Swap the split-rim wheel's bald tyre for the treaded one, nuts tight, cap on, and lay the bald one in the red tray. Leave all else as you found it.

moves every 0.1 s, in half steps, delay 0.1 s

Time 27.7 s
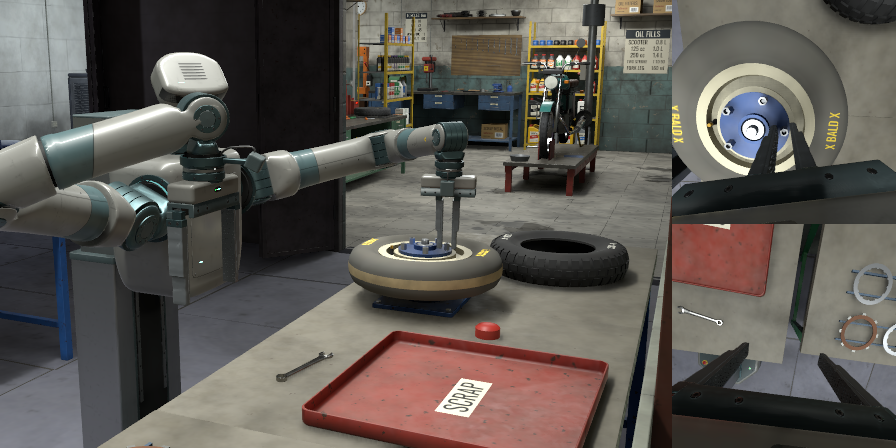C511 R450585553500600500460500408128e372543532 L567609730500600500595500469022e531557806

L498498501500648500500
L498498501500648500500e502504499
L498498501500648500500
L498498501500646500500
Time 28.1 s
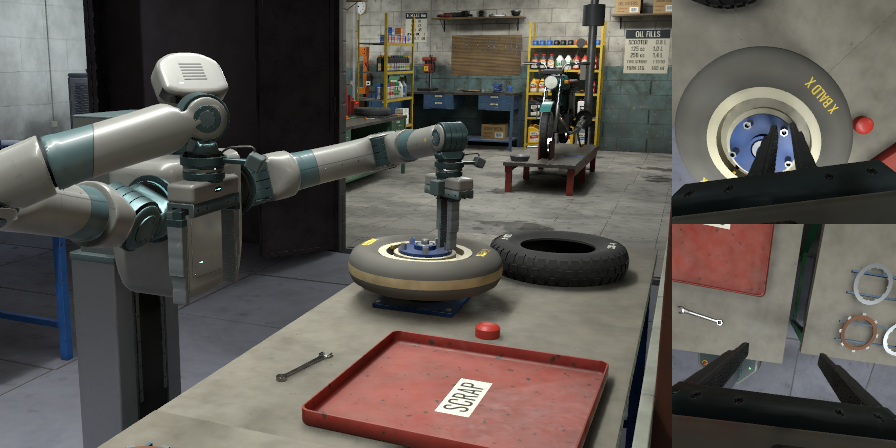C511 R450585553500600500460500408128e372543532 L567609730500600500544500410022e531558805

L498498501500646500500
L499498503500640500500e503502496
L498498501500604500500
L498500501500562500478
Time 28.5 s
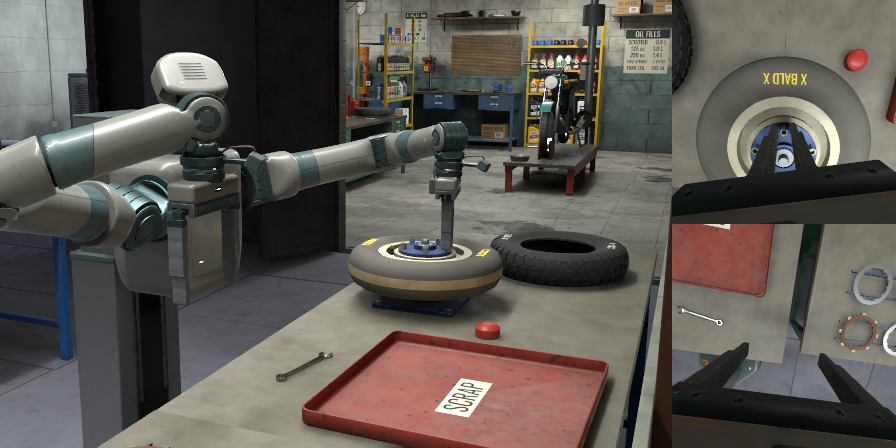C511 R450585553500600500460500408128e372543532 L567609730500600500467500406022e531559805

hold
L498498501500504500500
L499498503500460500500
L499498503500414500500
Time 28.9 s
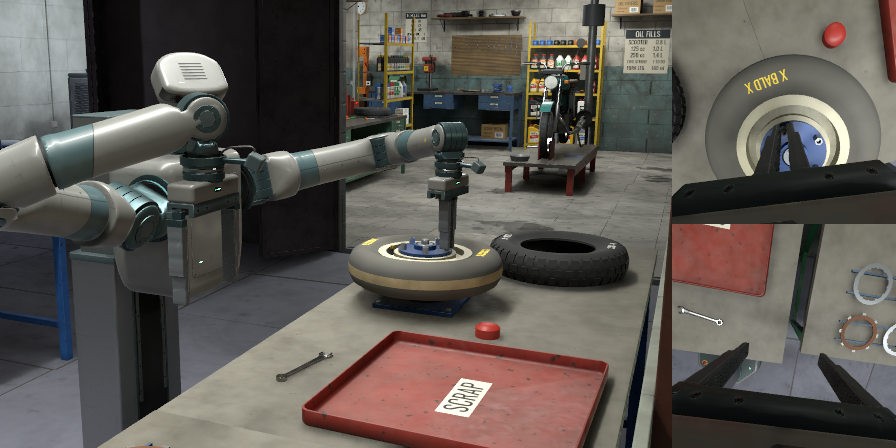C511 R450585553500600500460500408128e372543532 L567609730500600500443500418013e531558805

L499498503500378500500
L499498503500360500500
L499498503500354500500e501494497
L499498503500352500500
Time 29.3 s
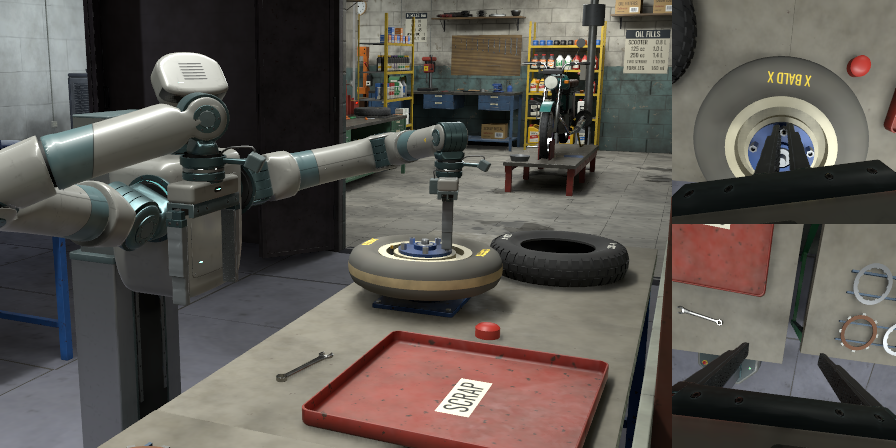C511 R450585553500600500460500408128e372543531 L567609730500600500493500400012e531558806

L499498503500352500500
L499498503500352500500e499488498
L499498503500352500500
L499498503500352500500
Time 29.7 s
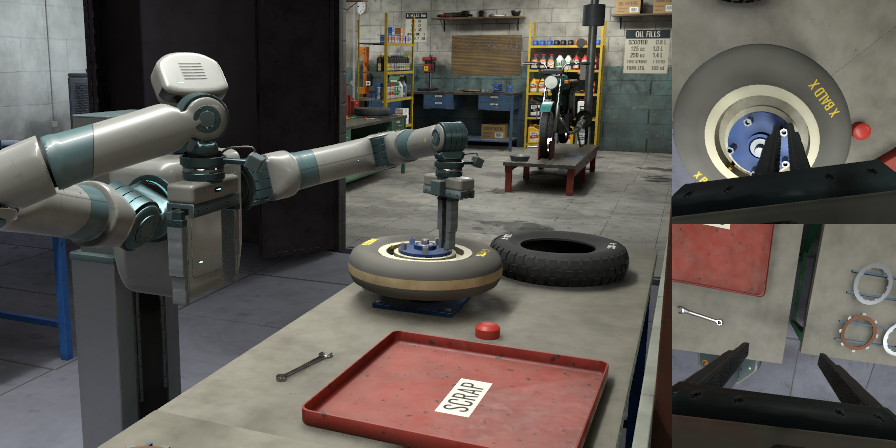C511 R450585553500600500460500408128e372543532 L567609730500600500567500426012e531557806

L499498503500352500500
L499498503500352500500e502490495
L499498503500352500500
L499498503500352500500
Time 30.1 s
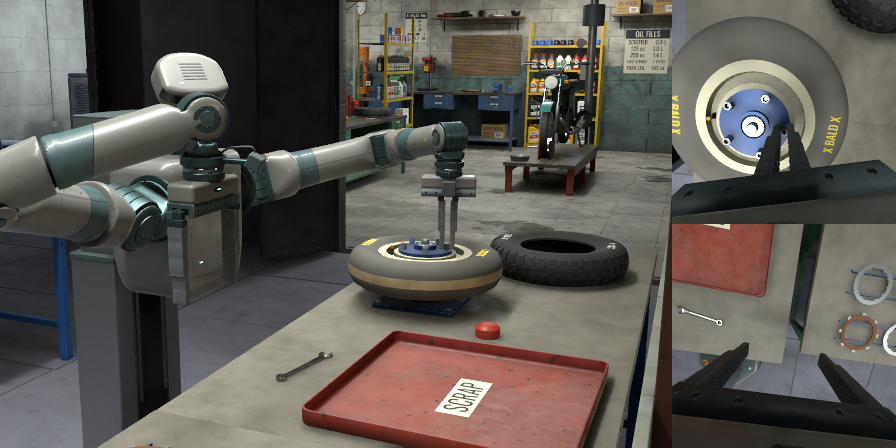C511 R450585553500600500460500408128e372543532 L567609730500600500600500497012e530556806

L499498503500352500500
L499498503500352500500e499490498
L499498503500352500500
L499498503500352500500
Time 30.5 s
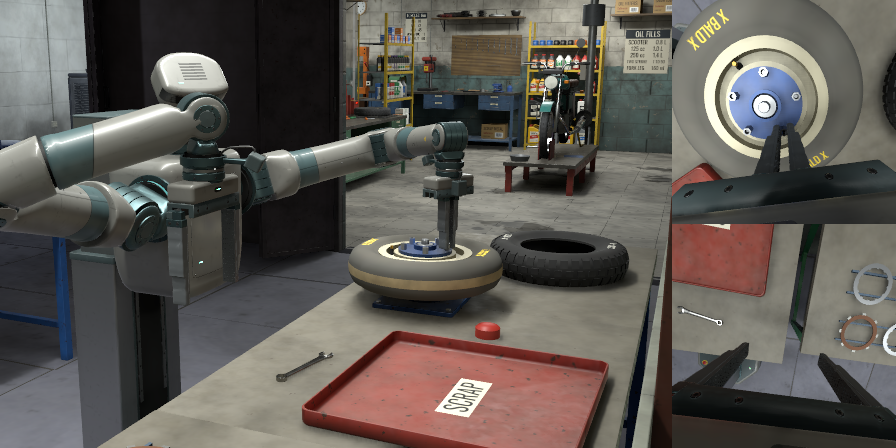C511 R450585553500600500460500408128e372543532 L567609730500600500571500570012e530555806

L499498503500352500500
L499498503500352500500e499488498
L499498503500352500500
L498498501500352500500
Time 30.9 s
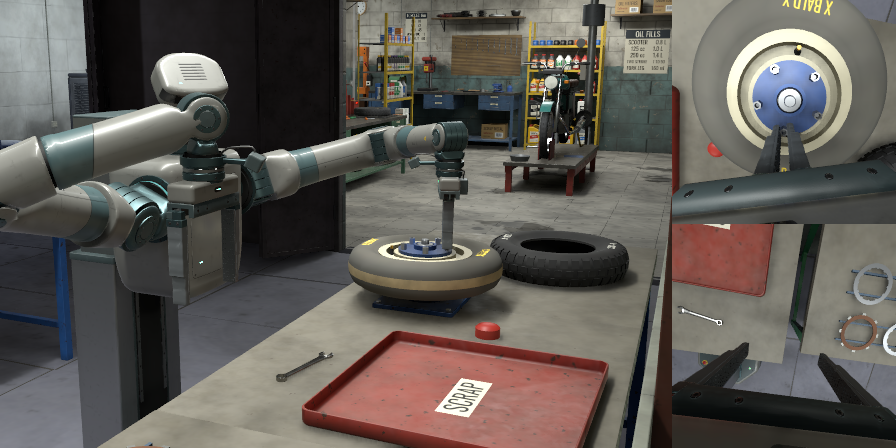C511 R450585553500600500460500408128e372543532 L567609730500600500499500600012e530554806

L498498501500352500500
L498498501500352500500
L498498501500352500500e499488498
L498498501500360500500
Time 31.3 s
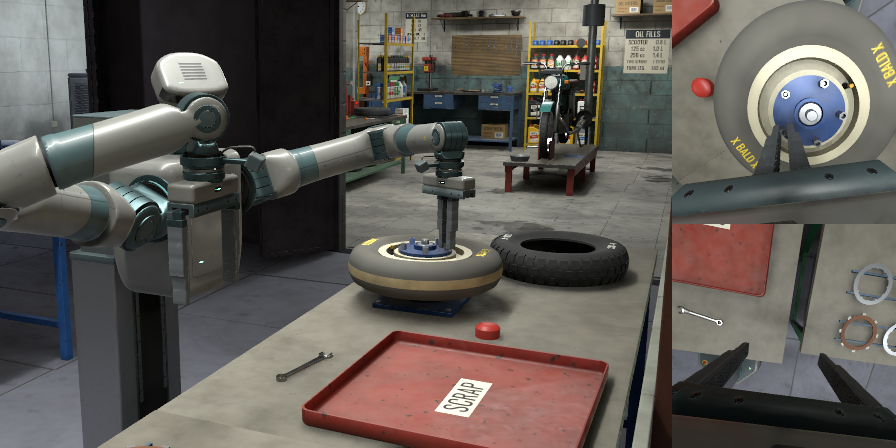C511 R450585553500600500460500408128e372543532 L567609730500600500427500568012e529553806

L498498501500398500500
L498498501500440500500
hold
hold
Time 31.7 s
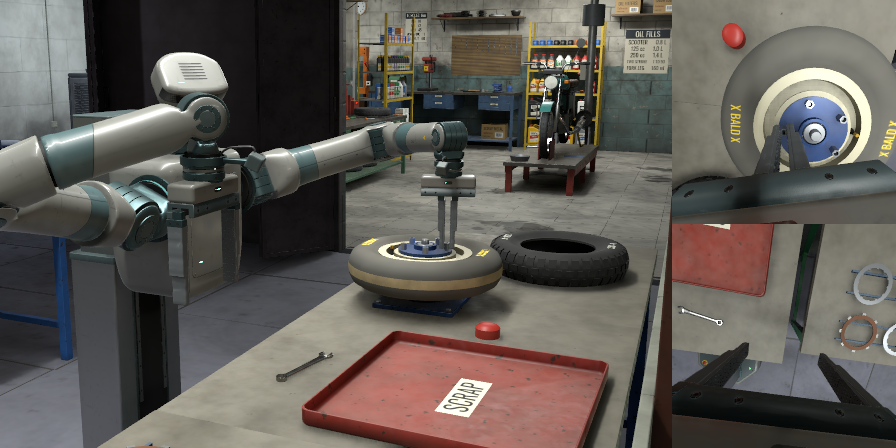C511 R450585553500600500460500408128e372543532 L567609730500600500401500513012e529551806

hold
hold
L498498501500502500510
L498498501500510500500
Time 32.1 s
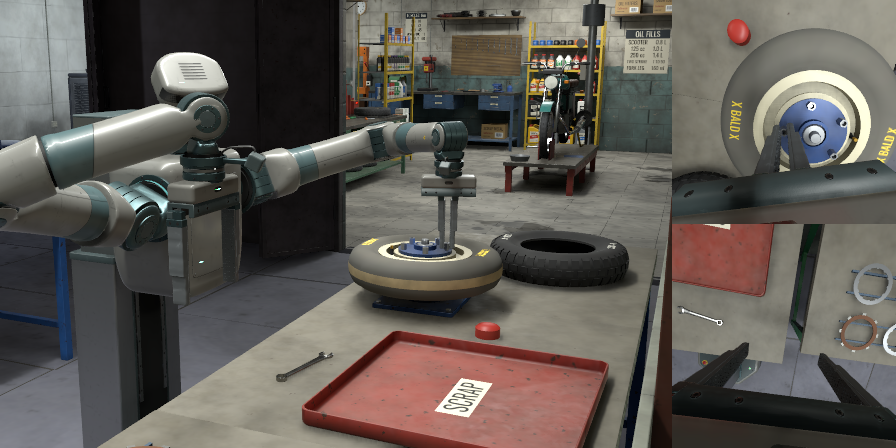C511 R450585553500600500460500408128e372543532 L567609730500600500400500509012e529551806

L498498501500546500500
L499498503500588500500
L499500503500622500500e502504499
L499500503500638500500
